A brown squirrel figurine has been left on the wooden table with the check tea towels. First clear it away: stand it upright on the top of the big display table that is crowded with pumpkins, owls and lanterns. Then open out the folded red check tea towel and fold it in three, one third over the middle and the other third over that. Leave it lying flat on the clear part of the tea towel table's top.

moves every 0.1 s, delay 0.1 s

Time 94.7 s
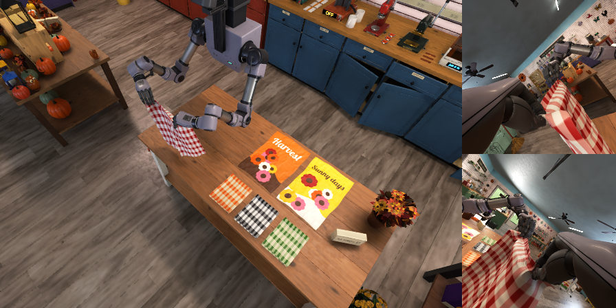C556 R388760514526582449537443427000t514542625i521552626m505550625r489547622l472549609e410781603 L431759475447582523575557468000t514459625i521447626m505446627r489453622l472452610e518781502

hold
R500500500 L500500500
hold
hold
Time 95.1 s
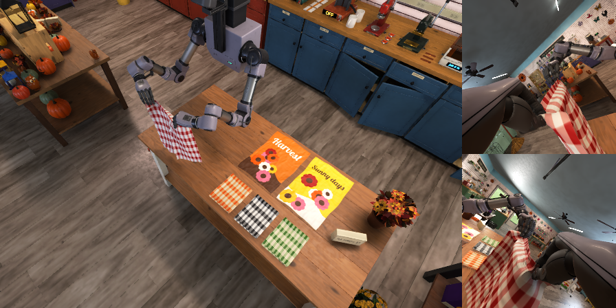C556 R388760514526582449537443427000t514542625i521552626m505550625r489547622l472549609e410781603 L431759475447582523575557468000t514459625i521447626m505446627r489453622l472452610e517781502

hold
hold
hold
hold
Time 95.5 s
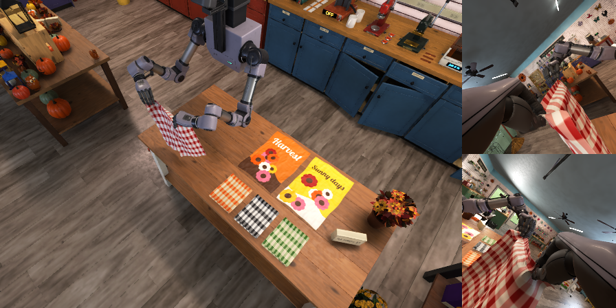C556 R388760514526582449537443427000t514542625i521552626m505550625r489547622l472549609e410781603 L431759475447582523575557468000t514459625i521447626m505446627r489453622l472452610e517781502

hold
hold
hold
hold
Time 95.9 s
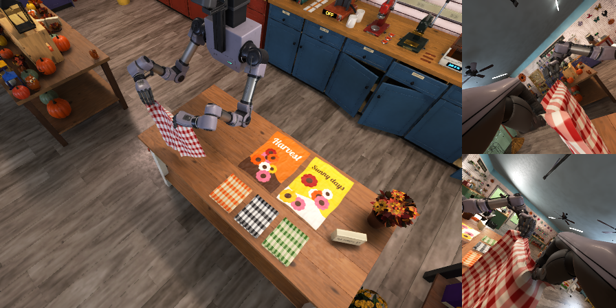C556 R388760514526582449537443427000t514542625i521552626m505550625r489547622l472549609e410781603 L431759475447582523575557468000t514459625i521447626m505446627r489453622l472452610e517781502

hold
hold
hold
hold
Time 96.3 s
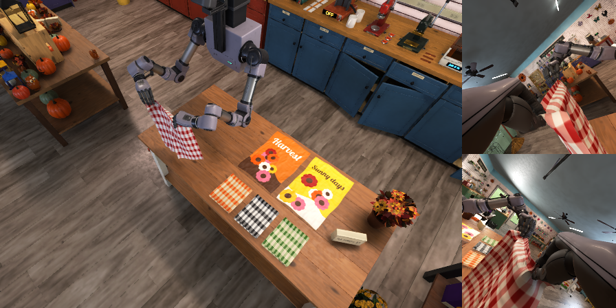C556 R388760514526582449537443427000t514542625i521552626m505550625r489547622l472549609e410781603 L431759475447582523575557468000t514459625i521447626m505446627r489453622l472452610e517781502

hold
hold
hold
hold
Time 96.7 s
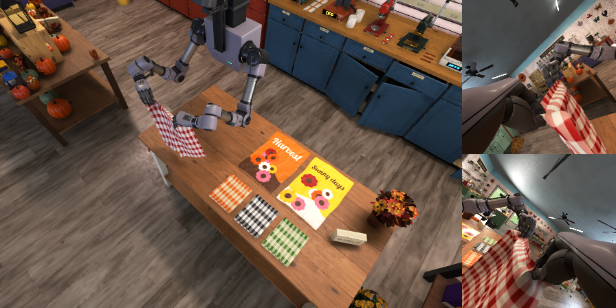C556 R388760514526582449537443427000t514542625i521552626m505550625r489547622l472549609e410781603 L431759475447582523575557468000t514459625i521447626m505446627r489453622l472452610e517781502

hold
hold
hold
hold
